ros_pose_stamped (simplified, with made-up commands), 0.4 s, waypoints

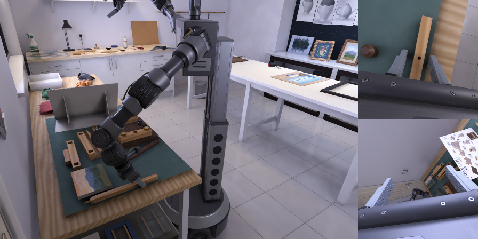R 550 -283 721, 60 62 -50, -1 -63 -78, 110. L 362 535 29, -45 -22 -87, -42 91 -1, 46. Base. Camera 296 1377 736, -11 -89 -43, -99 12 1
right_pose: {position: {x: 0.5500, y: -0.2827, z: 0.7213}, orientation: {x: -0.855, y: 0.141, z: -0.285, w: 0.409}}
right_gripper: {position: 0.1100}
left_pose: {position: {x: 0.3620, y: 0.5347, z: 0.0293}, orientation: {x: 0.208, y: -0.943, z: 0.059, w: 0.251}}
left_gripper: {position: 0.0459}
base: {forward: 0.0000, left: 0.0000, turn_left: 0.000}

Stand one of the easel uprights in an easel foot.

right_pose: {position: {x: 0.5498, y: -0.2826, z: 0.7214}, orientation: {x: -0.855, y: 0.140, z: -0.285, w: 0.409}}
left_pose: {position: {x: 0.3622, y: 0.5347, z: 0.0292}, orientation: {x: 0.208, y: -0.943, z: 0.060, w: 0.251}}
left_gripper: {position: 0.0019}
